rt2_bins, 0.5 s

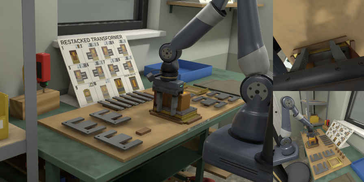R 369 87 929, -1 0 -100, 100 1 -1, 54. Base. Camera -356 1169 1375, 60 -75 -28, -77 -64 6

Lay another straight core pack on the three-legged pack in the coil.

0 142 157 147 129 128 185 131 128 128 128
